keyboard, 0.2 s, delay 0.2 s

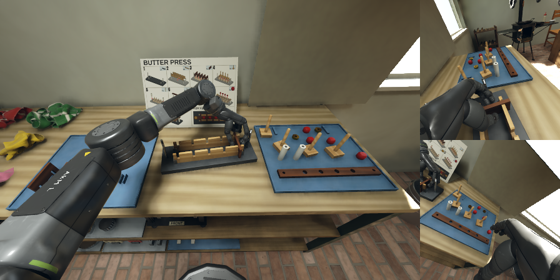R 460 237 170, 0 100 0, 10 0 100, 96, tips 15 -12 123, 21 106 124, 4 106 125, -13 107 122, -28 104 102. L 97 432 408, 12 90 -42, -98 3 -20, 23, tips 14 -27 125, 23 -65 125, 6 -65 125, -10 -42 58, -22 -40 54. Base. Head 6 37. Camera 496, -1 72 70, 100 2 0

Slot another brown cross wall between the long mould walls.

L> r20 z3 index 1 -1 0 ring 0 0 1 little 0 0 1
